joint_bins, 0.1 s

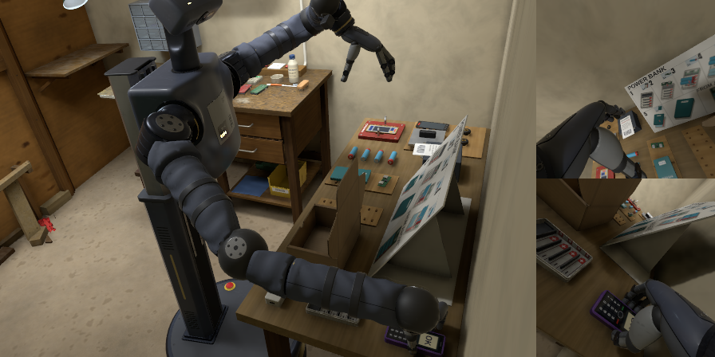R joints 58 40 -45 41 94 -82 -93, 620 -380 17, 7 -1 -100, 17 99 0, 46, tips 16 14 124, 21 75 125, 4 75 125, -13 74 122, -27 72 109. L joints 109 46 -75 116 80 -97 68, 488 153 369, 0 0 -100, -100 0 0, 96, tips 15 12 123, 21 -106 124, 4 -106 125, -13 -107 122, -28 -104 102. Torso joints 692. Base. Camera 556 -974 780, -27 80 -53, 96 25 -12

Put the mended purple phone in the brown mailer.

129 130 129 133 128 126 132 81 127 130 128 128 126 127 128 126 128 128 128 128 128 126 128 128 128 128 128 128 128 128 255 128 128 128 128 128 128 128 128 128 128 128 128 128 128 128 128 128 128 128
